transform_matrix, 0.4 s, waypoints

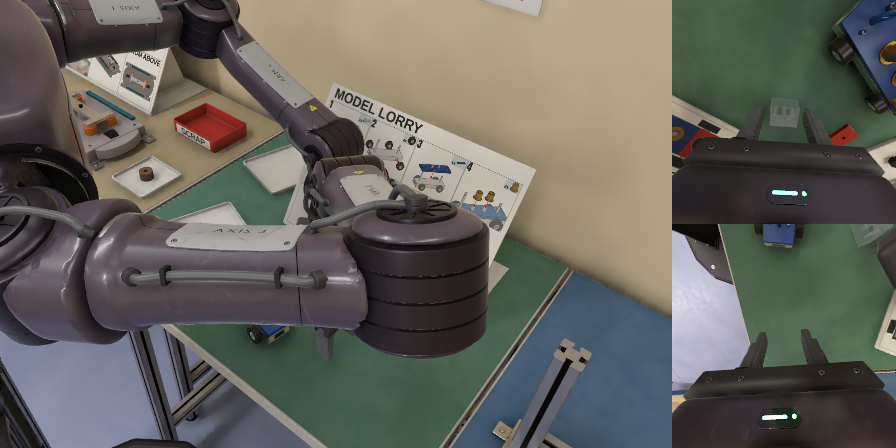R 399 -166 112, 0 0 -100, 92 40 0, 48. L 473 12 36, 0 0 -100, -81 59 0, 55. Base. Camera 125 -615 807, 37 65 -67, 88 -47 4
right matrix: -0.402 0.916 -0.003 0.399 0.916 0.402 -0.002 -0.166 0.000 -0.003 -1.000 0.112; gripper: 0.048
left matrix: -0.585 -0.811 -0.002 0.473 -0.811 0.585 0.002 0.012 -0.001 0.003 -1.000 0.036; gripper: 0.055
base: 0.000 0.000 0.000

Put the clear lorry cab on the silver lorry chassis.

right matrix: -0.402 0.916 -0.002 0.399 0.916 0.402 -0.001 -0.166 0.000 -0.003 -1.000 0.112
left matrix: -0.590 -0.807 -0.002 0.473 -0.807 0.590 -0.004 0.012 0.004 -0.001 -1.000 0.026; gripper: 0.013
